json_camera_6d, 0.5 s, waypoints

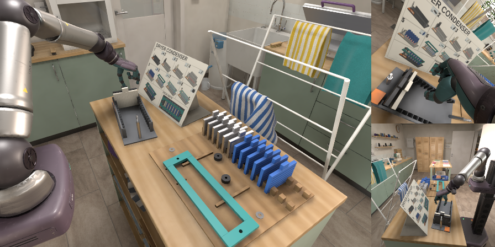R -258 -191 1077, 2 81 59, 91 -25 32, 32, tips 15 14 124, 15 78 125, 7 43 69, -10 42 60, -21 39 55. Base. Camera 639, 0 -81 -59
{"arm": {"position": [-0.258, -0.191, 1.077], "rotation": [-0.403, -0.537, 0.741, 0.915, -0.251, 0.316], "gripper": 0.032, "thumb": [0.015, 0.014, 0.124], "index": [0.015, 0.078, 0.125], "middle": [0.007, 0.043, 0.069], "ring": [-0.010, 0.042, 0.060], "little": [-0.021, 0.039, 0.055]}, "base": [0.000, 0.000, 0.000]}

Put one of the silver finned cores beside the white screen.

{"arm": {"position": [-0.087, -0.113, 0.963], "rotation": [-0.461, -0.521, 0.719, 0.887, -0.277, 0.368], "gripper": 0.030, "thumb": [0.015, 0.016, 0.124], "index": [0.015, 0.078, 0.126], "middle": [0.006, 0.043, 0.074], "ring": [-0.010, 0.040, 0.066], "little": [-0.021, 0.039, 0.060]}, "base": [0.000, 0.000, 0.000]}
